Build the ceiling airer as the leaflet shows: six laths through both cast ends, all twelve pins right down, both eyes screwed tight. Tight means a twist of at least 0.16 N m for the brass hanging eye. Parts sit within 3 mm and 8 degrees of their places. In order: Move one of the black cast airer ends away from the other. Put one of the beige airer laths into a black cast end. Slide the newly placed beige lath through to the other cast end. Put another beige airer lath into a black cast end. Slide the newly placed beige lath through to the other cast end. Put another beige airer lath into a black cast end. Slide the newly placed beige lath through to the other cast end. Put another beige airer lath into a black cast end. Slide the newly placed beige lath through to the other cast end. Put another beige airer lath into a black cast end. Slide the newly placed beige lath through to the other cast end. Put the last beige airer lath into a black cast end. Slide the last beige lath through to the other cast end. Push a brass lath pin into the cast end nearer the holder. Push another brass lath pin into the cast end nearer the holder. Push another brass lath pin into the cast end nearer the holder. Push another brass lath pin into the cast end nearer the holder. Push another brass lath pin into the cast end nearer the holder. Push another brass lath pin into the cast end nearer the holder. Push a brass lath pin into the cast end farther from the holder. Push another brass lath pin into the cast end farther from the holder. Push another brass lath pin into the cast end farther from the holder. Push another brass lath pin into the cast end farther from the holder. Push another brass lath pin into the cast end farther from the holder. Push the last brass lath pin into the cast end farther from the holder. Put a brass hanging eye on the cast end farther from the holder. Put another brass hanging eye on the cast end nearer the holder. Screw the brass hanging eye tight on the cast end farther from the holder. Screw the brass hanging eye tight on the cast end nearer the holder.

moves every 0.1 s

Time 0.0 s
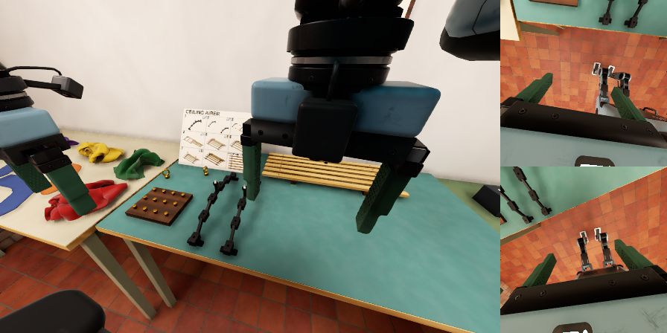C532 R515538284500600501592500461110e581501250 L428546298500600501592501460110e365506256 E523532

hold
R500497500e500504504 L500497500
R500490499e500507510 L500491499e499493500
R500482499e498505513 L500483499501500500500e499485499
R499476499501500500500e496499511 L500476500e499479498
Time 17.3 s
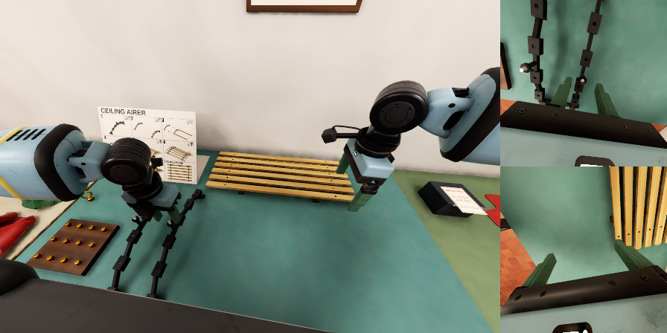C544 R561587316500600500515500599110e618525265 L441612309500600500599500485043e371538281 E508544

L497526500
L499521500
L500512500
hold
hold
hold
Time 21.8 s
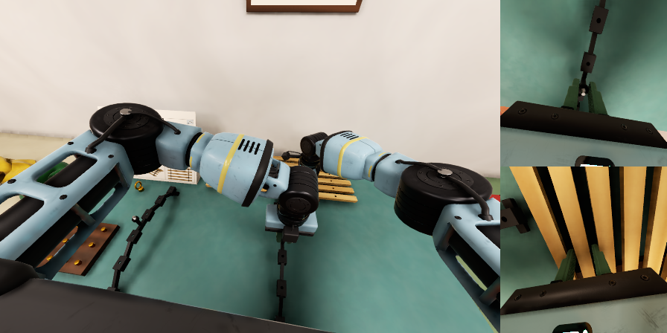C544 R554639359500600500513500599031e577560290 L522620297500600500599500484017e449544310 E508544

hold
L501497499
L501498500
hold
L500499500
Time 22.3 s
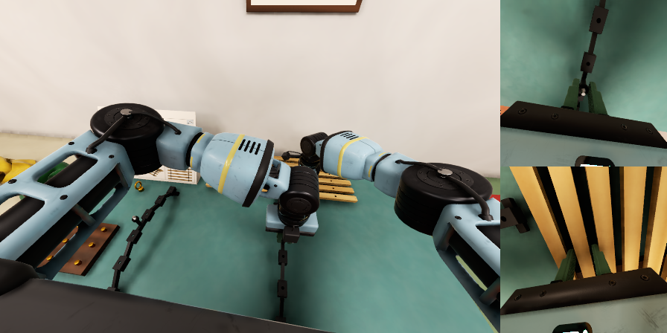C544 R554639359500600500513500599031e577560290 L523620297500600500599500485017e449544310 E508544

hold
hold
R500500499500500500469 L500500499500499500523
hold
R500500500
hold
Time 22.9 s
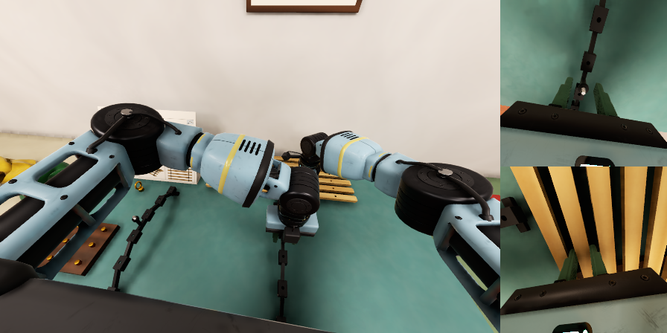C544 R554639359500600500513500599023e577560290 L523620297500600500599500486040e449544310 E508544

hold
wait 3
R500495500 L500489500
R500489500 L498478501500501500500
R500480500 L492470501500503500500
R501476496 L483469502500505500500e482478500
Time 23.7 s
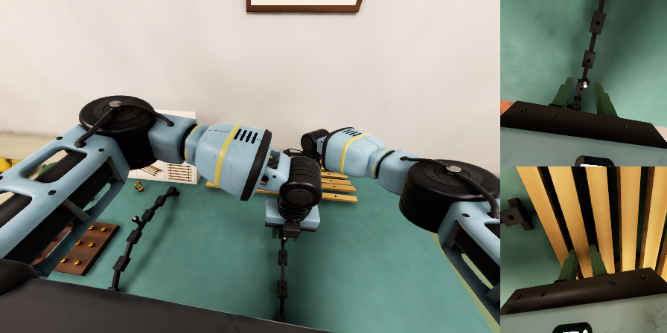C544 R554634359500600500513500599023e579558290 L521612297500600500599500484040e446539310 E508544

R505474485e528476495 L470479504500509500500
R508477471e540474489 L460491505500513500500
R511479460e547475483 L454498506500515500500
R512481455e546478479 L451499506500515500500
R513483452e542481477 L450501506500515501500
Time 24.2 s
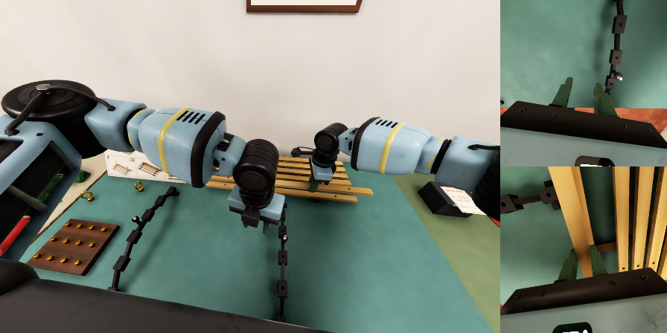C544 R558622343500600501513499599023e599545282 L500606300501600500592499462040e424535310 E508544

R513483453 L450500507500515501500
R515484452499501500500 L450500507500516500500
R516486452 L450500506500516500500
R518488453 L451500506500515500500
R520490453e531491467 L450500507500515500500e453500474
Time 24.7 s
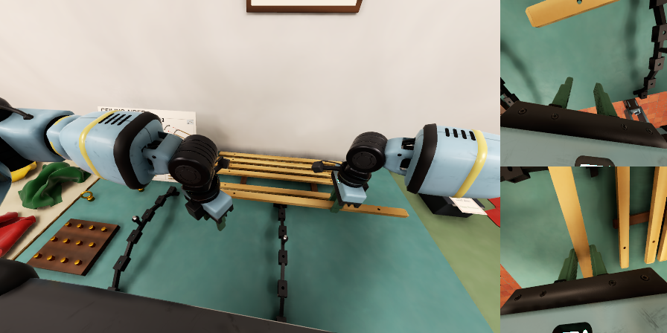C544 R565614317500600501514499599023e619538267 L473606304501600500577500437040e396536302 E508544

R522493453 L453500506500515501500
R523494453499500500500 L457499505500514500500
R525496453 L465500505500511500500
R525496455 L474500504500508501500
R524497456 L486500502
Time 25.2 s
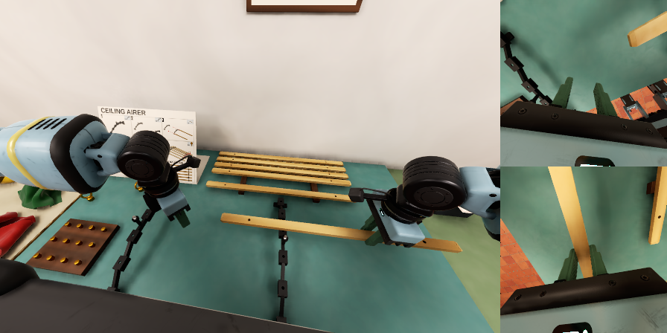C544 R577611292500600501514499599023e635538244 L452606307500600500561500421040e378538288 E508544

R522497459 L495500501
R517497467 L499500500500500500500
R513498476
R507499487
hold
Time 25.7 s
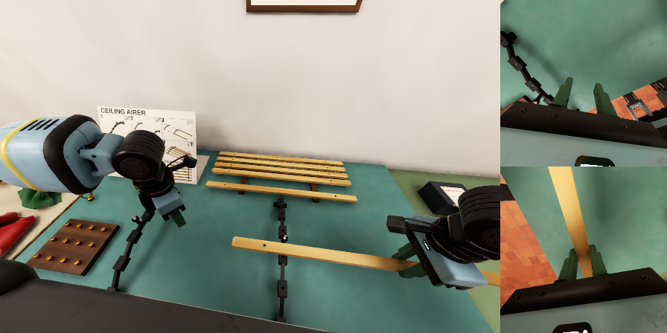C544 R585609276500600500514500599023e641542225 L450606307500600500560500420040e376538287 E508544

hold
R500499500
B493501500
B479502500
R499499498 B463503500
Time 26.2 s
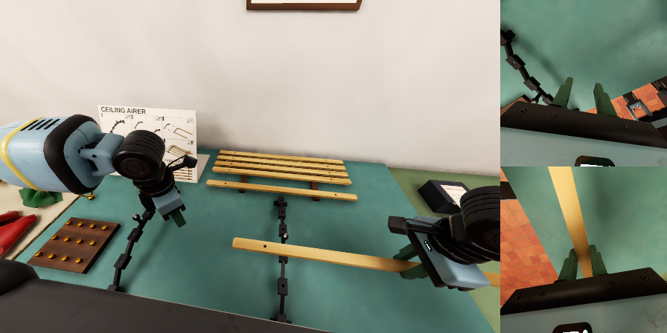C545 R585610276500600499514501599023e641541223 L450606307500600499560499420040e376538285 E508544

B452504500
B448504500
L500500499 B451504500
B460503500
B475502500
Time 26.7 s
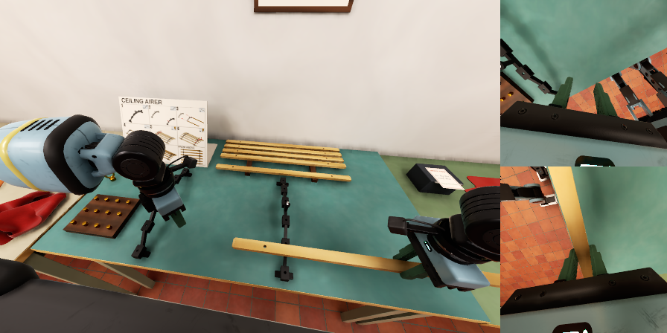C544 R585609276500600500514500599023e641542226 L450606308500600500560500420040e377538288 E508544

B490501500
hold
hold
hold
hold
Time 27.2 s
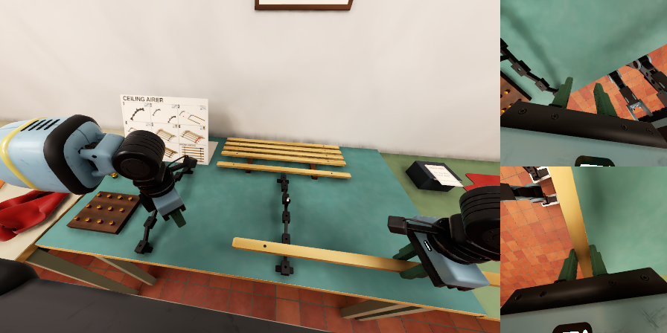C544 R585609276500600500514500599023e641542225 L450606307500600500560500420040e376538287 E508544

hold
hold
hold
R509505499 L507500497500504500510
R520510497 L515500493500508500500
